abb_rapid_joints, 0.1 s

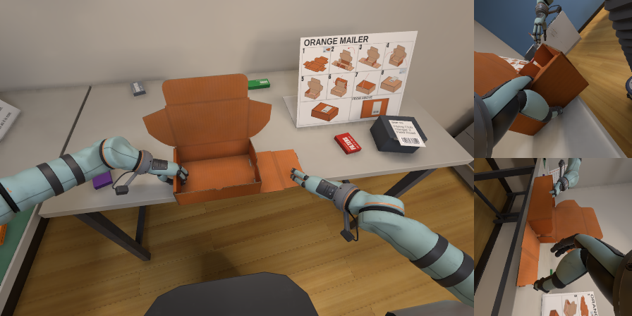R joints -13 51 -14 131 34 -30 -18, 385 -253 73, 68 -10 -73, 45 84 31, 62, tips 13 2 105, 18 77 106, 3 77 105. L joints 53 49 -67 84 -81 51 101, 463 108 15, 1 -17 -99, -4 99 -17, 4, tips 12 -32 103, 17 -49 104, 3 -49 106. Torso joints 287. Base. Head -8 49. Camera 107 -13 587, 59 -10 -80, -15 -99 1
T_ROB_R: MoveAbsJ [-13.2,51.0,-13.9,130.7,34.1,-30.4,-17.8], vmax, fine, tool0;
T_ROB_R: g_MoveTo 61.8;
T_ROB_R: Set_thumb [12.6,2.3,104.8];
T_ROB_R: Set_index [18.0,76.9,105.8];
T_ROB_R: Set_middle [3.1,76.6,105.2];
T_ROB_L: MoveAbsJ [53.5,48.7,-67.3,84.5,-81.2,50.8,100.5], vmax, fine, tool0;
T_ROB_L: g_MoveTo 4.2;
T_ROB_L: Set_thumb [12.4,-32.3,103.4];
T_ROB_L: Set_index [16.7,-49.0,104.4];
T_ROB_L: Set_middle [2.8,-49.2,105.5];
Set_torso [287.0];
Set_base [0.0,0.0,0.0];
Set_head [-8.5,48.5];

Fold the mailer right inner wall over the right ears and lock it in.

T_ROB_R: MoveAbsJ [-15.8,50.5,-15.0,130.7,27.4,-30.0,-22.9], vmax, fine, tool0;
T_ROB_R: g_MoveTo 62.1;
T_ROB_R: Set_thumb [12.7,2.4,104.7];
T_ROB_R: Set_index [17.9,77.1,105.8];
T_ROB_R: Set_middle [3.1,76.8,105.2];
T_ROB_L: MoveAbsJ [53.0,47.9,-68.0,83.5,-82.0,50.0,100.3], vmax, fine, tool0;
T_ROB_L: g_MoveTo 0.0;
T_ROB_L: Set_thumb [14.5,-48.2,96.7];
T_ROB_L: Set_index [17.3,-39.8,100.7];
T_ROB_L: Set_middle [3.4,-41.7,102.2];
Set_base [0.0,0.1,0.0];
